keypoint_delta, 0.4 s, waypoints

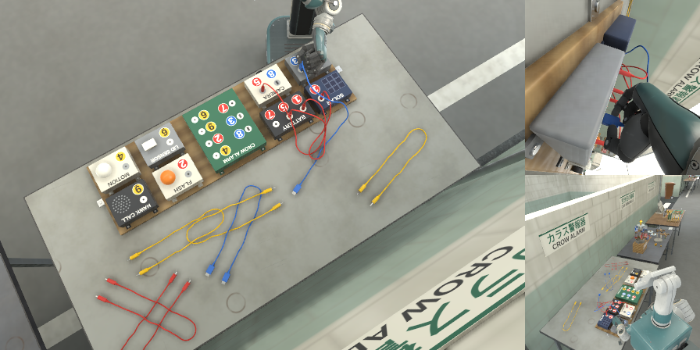R 134 1136 664, -78 40 -49, 52 -5 -86, 6, tips 14 32 107, 18 61 109, 6 45 63, -10 43 56, -22 42 50. Base. Camera 1187, 0 97 24, 100 0 0

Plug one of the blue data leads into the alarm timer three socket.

R499500500496501508504500494t500493500i499507499m500500502r500499501l501500501 B500500500
